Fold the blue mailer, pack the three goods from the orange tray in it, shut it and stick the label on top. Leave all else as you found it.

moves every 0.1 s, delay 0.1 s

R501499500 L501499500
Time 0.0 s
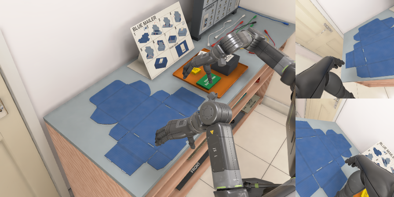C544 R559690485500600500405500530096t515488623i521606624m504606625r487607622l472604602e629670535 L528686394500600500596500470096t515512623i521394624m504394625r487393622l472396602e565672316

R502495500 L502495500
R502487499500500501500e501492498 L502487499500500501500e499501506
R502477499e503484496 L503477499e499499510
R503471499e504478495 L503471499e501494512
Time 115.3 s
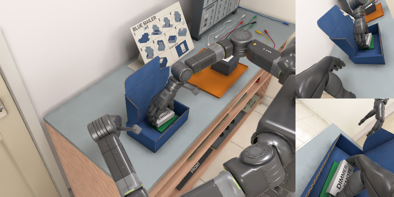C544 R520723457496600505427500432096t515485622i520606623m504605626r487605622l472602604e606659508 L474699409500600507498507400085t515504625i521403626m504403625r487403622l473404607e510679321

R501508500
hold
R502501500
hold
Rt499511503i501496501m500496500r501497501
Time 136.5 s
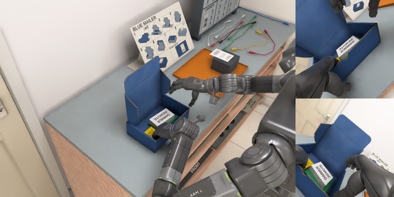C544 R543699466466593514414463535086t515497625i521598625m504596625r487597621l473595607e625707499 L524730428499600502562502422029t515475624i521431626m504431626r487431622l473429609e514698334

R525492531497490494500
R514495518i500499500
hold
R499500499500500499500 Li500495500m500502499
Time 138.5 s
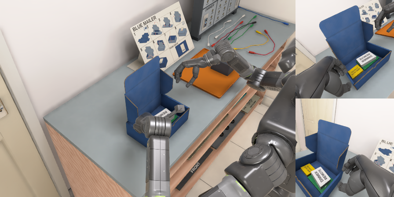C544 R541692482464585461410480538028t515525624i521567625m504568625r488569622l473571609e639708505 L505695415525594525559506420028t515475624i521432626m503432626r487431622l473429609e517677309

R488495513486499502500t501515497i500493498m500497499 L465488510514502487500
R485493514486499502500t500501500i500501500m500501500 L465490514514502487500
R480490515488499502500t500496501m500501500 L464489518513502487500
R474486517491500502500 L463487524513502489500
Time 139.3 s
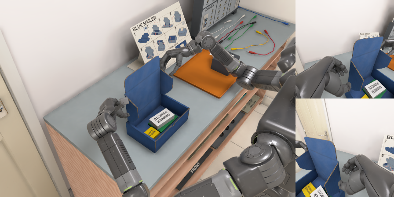C544 R521684489463572441410487541027t515526624i521568625m504568625r488569622l473571609e622702503 L478684435550572548557513419028t515475624i521432626m503432626r487431622l473429609e508686334

R479497474 L526496537
R486498474 L527498525
R494498478501500501500 L522498513502500502500
R503500484503499503500 L517500501502501504500t503499501
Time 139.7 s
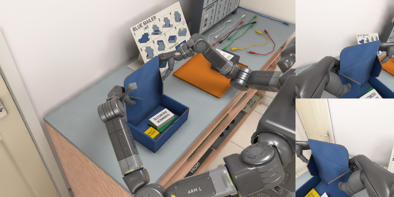C544 R514684479463573442410486541029t514525624i521569625m504568625r488569622l473571609e616702499 L487684446549573548557514419029t513476624i521432626m503432626r487431622l473429609e508687340

R511501487507498505500 L516501492503502507500t503498500e504501483
R515503486510497507500t502501500 L518502489504503511500
R516505485512496508500i501499500 L519504488506504513500
R516507485512496508500 L519507488506504514500t502498500
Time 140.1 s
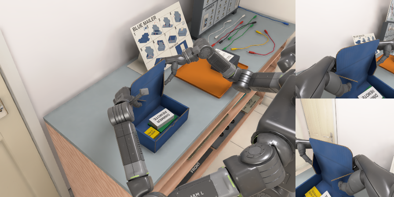C544 R519685474458576450410473534029t515524624i521569625m504568625r488569622l473571609e621706499 L494685443540576551551527418029t515476624i521431626m503432626r487431622l473429609e510688332

R516508486513496508500 L518508489506504514500
R516509487513495507500t501502500 L516508489505505514500i501502499
R516510489513495506500 L515509488504505514500t501498500
R516510491513495506500 L514510487503505514500
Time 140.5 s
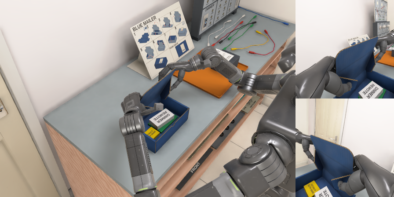C544 R525689469453579462412458523030t516525625i522570626m504568625r488569622l473571609e628710499 L499689438528579554539542418029t516475625i522430625m503432626r487431622l473429609e514690322

R516511491513495506500i499497500 L513511487503505514500
R515513492513496507500i499496500 L511513487504504514500t499498499i499504499
R513511494510497506500 L509511490504503511500
R507506497505498503500t500503500i500494499 Lt499498499i499505499
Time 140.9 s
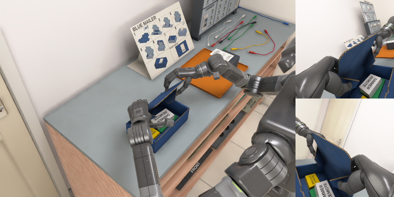C544 R530694466447580473415448510030t516524625i521571626m504568625r488569622l473571609e637714498 L503694433516581557526553419029t516475624i521429625m503432626r487431622l473429609e519691314

L502500499i499505500
Rt499503499 Li500506500
R501500501i499494498 Lt499497500
Ri499494498
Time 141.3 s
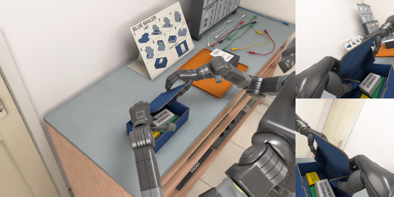C544 R531694466447580473416447508029t516525624i521570626m504568625r488569622l473571609e637714498 L504694433515580558525553419029t515476624i521431626m503432626r487431622l473429609e519690313

R504501501502499498500t499498499i499498498m500504500r500504500l500504500 L500501496497501501500t499501500i500501499m501495500r500496500l500496500
R512503503504496492500t499493499i500504499m500509500r500509500l500508500 L500504487491504503500t499506499i499495499m501491499r500492500l500492500
R520502503507494487500t499492500i500506500 L499506481486505505500t500508499i499494499
R526496499508496484500t500493500i500505500 L499506482483505506500i499495499
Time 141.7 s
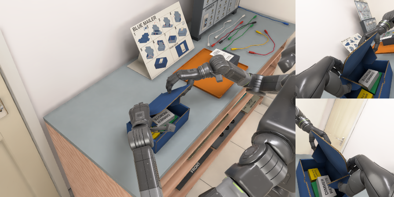C544 R535696467456587476411455502041t514519624i521574625m504576625r488576622l473578609e638710503 L503696428514587548520545413040t514481624i521425625m504425625r487424622l473422609e519687312

R529490490508501482500t501497500i500503500 L500507488482504505500i500497499
R532489479507505482500t501499500i500501500 L501509492480504505500t500501501i500499500r500499500
R529493472506507484500 L503511496480503505500
R523500472504508487500 L504513498480504504500i500502501
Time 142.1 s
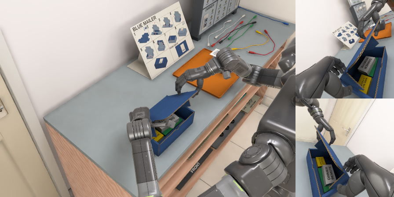C544 R548693461477597487403478503046t515516624i521578625m504577625r488577622l473579609e630701507 L503700423510597522512521403047t515484624i520420625m504423625r487423622l473421609e514684317

R517506475502508491500 L505515499481505503500i501503500
R515509477502508493500e480495495 L504517500482507502500i501504500
R514513475502509493500e479488497 L502516501485509502500i500504500
R513521468502513492500e472483496 L500515501490510502500i500504500
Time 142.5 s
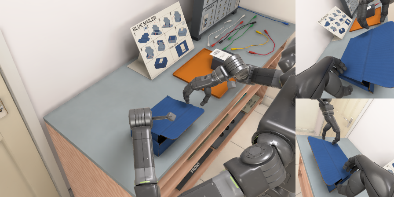C544 R555697451487599492402489515046t515516624i521577625m504577625r488577622l473579609e620698505 L504707422508600497503497400046t515484625i522422625m504423625r487423622l473421609e510684328

R510529464501517492500e464482491 L499512501496510501500
R502529468501519494500e462483486 L499507500499510500500i499503500
R495525474501520496500e462485482 L500503500500508500500
R492522478502520499500e463485478 Li500499500m499499501
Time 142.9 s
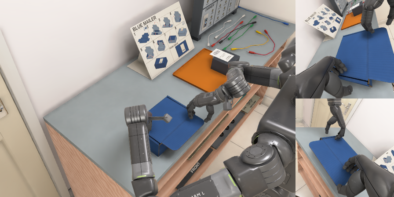C544 R556707439494600496407496536046t515516624i521577625m504577625r488577622l473579609e610692501 L503710422506600493490493401044t515484625i521425625m504424624r487423622l473421609e509686330

R491521480503519501500e462474479 L501500500500501500500
R488521480506518502500e458459477
R487524484506515502500i501500501e462457476 L497495502501502501500m500499502
R489523493505508503500m501502502e478470484 L487483508503508502500
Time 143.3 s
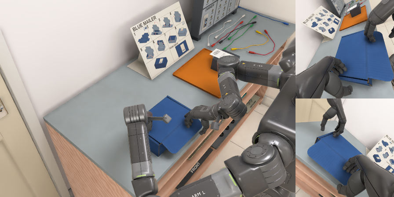C544 R551716430491599506421489561043t515516624i520574624m504574624r488577621l473579609e589676489 L503710422505600493487494401045t515484625i521424625m503423625r487423622l473421609e509685331

R494513500m501503502e491477496 L477472515505514503500i500499500
R501492501497500497500i501503501m501503502e496470502 L473469521505517503500m500500499
R505474500494500494500i501503501m500502501e498460505 L472478525504517503500
R502464500495500495500m500501500e500452505 L471490529503517502500
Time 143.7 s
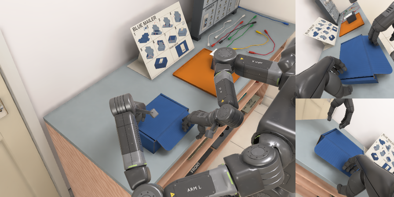C544 R550717430492599507423489563046t515516624i521576626m505578626r488577622l473579609e586668488 L493700428501600498469499405046t515484625i521423625m504423626r487423622l473421609e506683339

R498462502497500496500i500501500e503448503 L470501534502517501500
R495463504498500497500m500499499e507448503 L471507537501516500500
R494464506e511450504 L480513538500513501500
R494464507498500499500i499501499e514451502 L500521537500508501500e504494530
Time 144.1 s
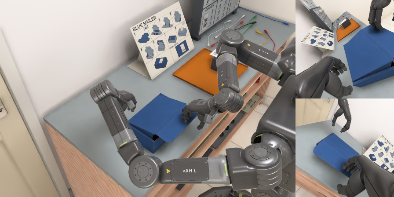C544 R548700432497600503423496563046t515516624i522577626m504577625r488577622l473579609e589642490 L480702445501600500446501416046t515484625i521423625m504423625r487423622l473421609e504677366

R494463506498500499500i499500499e514463502 L517526534500504501500e508509526
R494463505499500498500e512476503 L526528530e511518521
R497466502i500499500e509479500 L531526530
R504474493501499500500e505476492 L533523530
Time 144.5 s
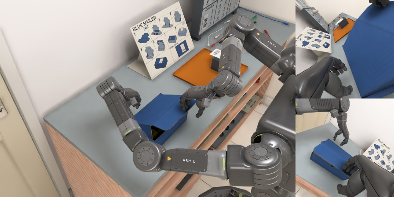C544 R546686434499600501423499563046t515516624i521577625m504577625r488577622l473579609e594630491 L489713458501600500442500418046t515484625i521423625m504423625r487423622l473421609e508682375

R511483483502499503500e501474484 L530517526
R518494475503500504500e497472476 L519508515
R518501476502500503500e497474474
R512502485501500502500
